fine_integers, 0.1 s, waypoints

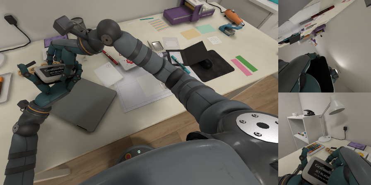R 448 127 209, -21 68 -70, 88 44 17, 37, tips 16 11 124, 13 82 125, 7 45 64, -10 43 56, -22 41 52. L 460 128 229, 40 -35 85, -33 81 49, 96, tips 16 21 117, 21 -118 116, 4 -117 118, -13 -120 113, -28 -111 98. Camera 116 -25 497, 46 -19 -87, -38 -92 0
44799,12669,20908,-12213,-21450,-7116,3742,1566,1118,12433,1264,8218,12490,665,4501,6376,-1002,4293,5634,-2208,4143,5156,46042,12836,22871,4576,3375,4356,9600,1647,2107,11724,2116,-11799,11636,402,-11659,11839,-1283,-11951,11328,-2773,-11059,9790

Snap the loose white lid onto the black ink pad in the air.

44544,13478,19251,-12230,-21455,-6984,2393,1767,5258,11284,1946,4070,11284,669,4456,6290,-1046,4276,5592,-2133,4142,5080,46031,12560,23345,4533,3345,4339,9600,1556,1955,11786,2024,-11479,11784,399,-11742,11748,-1209,-12034,11323,-2773,-11062,9804
